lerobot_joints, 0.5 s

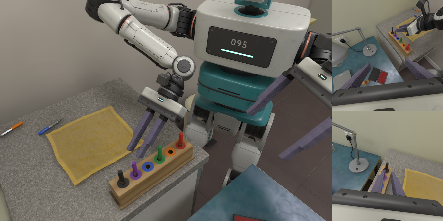R joints 117 29 -118 126 -129 83 115, 526 -140 1008, 77 -15 -62, -19 -98 1, 25. L joints 136 67 -106 129 -70 64 -164, 409 153 1124, 42 -45 -79, -74 -68 0, 128. Torso joints 348. Base. Camera 834 121 1517, -65 -35 -68, -48 88 0
{"right_j1.pos": 116.8, "right_j2.pos": 28.7, "right_j3.pos": -117.9, "right_j4.pos": 126.2, "right_j5.pos": -129.2, "right_j6.pos": 82.6, "right_j7.pos": 115.3, "right_grip.pos": 19, "left_j1.pos": 135.9, "left_j2.pos": 67.4, "left_j3.pos": -105.7, "left_j4.pos": 129.2, "left_j5.pos": -69.7, "left_j6.pos": 63.5, "left_j7.pos": -163.9, "left_grip.pos": 100, "t1.pos": 347.5, "forward.pos": 0.0, "left.pos": 0.0, "turn_left.pos": 0.0}

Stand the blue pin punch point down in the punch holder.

{"right_j1.pos": 124.5, "right_j2.pos": 51.7, "right_j3.pos": -119.2, "right_j4.pos": 123.6, "right_j5.pos": -111.0, "right_j6.pos": 71.9, "right_j7.pos": 85.5, "right_grip.pos": 19, "left_j1.pos": 135.9, "left_j2.pos": 67.4, "left_j3.pos": -105.7, "left_j4.pos": 129.2, "left_j5.pos": -69.7, "left_j6.pos": 63.5, "left_j7.pos": -163.9, "left_grip.pos": 100, "t1.pos": 347.7, "forward.pos": 0.0, "left.pos": 0.0, "turn_left.pos": 0.0}
